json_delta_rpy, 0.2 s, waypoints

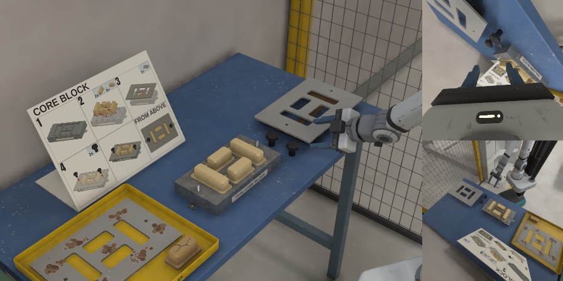R 508 164 132, 73 47 -50, -68 39 -62, 60. Base. Camera -713 848 1124, 77 -24 -59, -30 -95 -1

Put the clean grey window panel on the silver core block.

{"arm": {"position": {"x": 35.7, "y": -48.8, "z": -8.4}, "rotation": {"roll": -7.0, "pitch": -10.6, "yaw": 2.3}}, "base": {"forward": -0.3, "left": 0.0, "turn_left": 0.0}}
